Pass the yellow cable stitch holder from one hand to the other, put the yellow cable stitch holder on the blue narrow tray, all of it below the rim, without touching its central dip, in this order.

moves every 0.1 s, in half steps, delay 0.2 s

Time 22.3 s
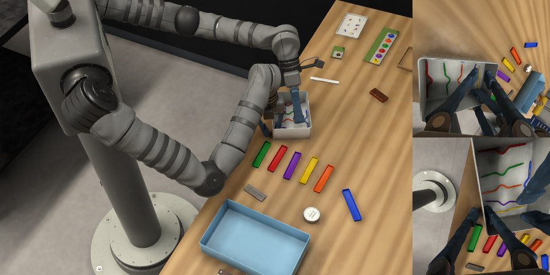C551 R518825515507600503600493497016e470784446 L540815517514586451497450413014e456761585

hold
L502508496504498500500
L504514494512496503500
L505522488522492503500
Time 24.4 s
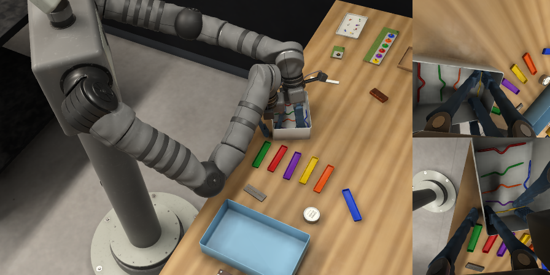C551 R518825515507600503600493497016e469784446 L542823513514593467504466406002e459754572

R502494500e498502504 L500500500
R502486500 L500498500
R506468500 L500486504
R508450498 L500470508
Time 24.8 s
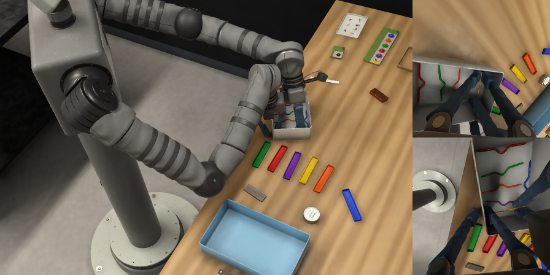C551 R518825515507600503600493497016e470784446 L542823513514593467504466406002e459754572

R512430499 L501444516
R512416497 L501424522
R509410491502504502500 L501414524
R503412478504510504500 L499424522
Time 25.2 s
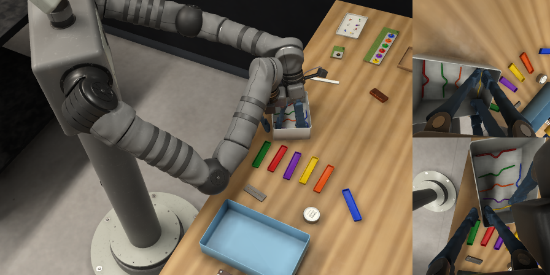C551 R520815515508600503600493497016e476777444 L542817515514593467504466406002e460751578

R491426455508522506500e518442441 L499448514
R478440435509530509503e499452420 L498472506
R471452422511538511503e484460405 L494486498496500502500
R469456420513540511503e474460402 L489486491492502504500
